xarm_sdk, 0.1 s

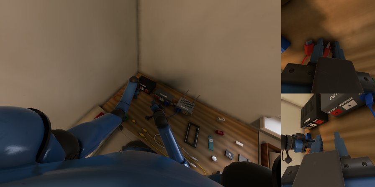R 500 -44 123, 84 16 -52, -25 -72 -64, 31. L 613 144 16, 0 0 -100, -88 -47 0, 26. Base. Camera 103 11 789, 58 9 -81, 15 -99 0
right.set_servo_cartesian([499.6, -44.3, 123.2, -128.8, -34.7, -54.6])
right.set_gripper_position(279)
left.set_servo_cartesian([613.1, 143.9, 16.3, -180.0, 0.1, -61.9])
left.set_gripper_position(233)
base.move(0.0, 0.0, 0.0)

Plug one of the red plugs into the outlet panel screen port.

right.set_servo_cartesian([499.5, -44.2, 123.2, -128.8, -34.7, -54.6])
left.set_servo_cartesian([613.2, 143.8, 16.8, -180.0, 0.1, -61.9])
left.set_gripper_position(0)
base.move(0.0, -0.1, 0.0)
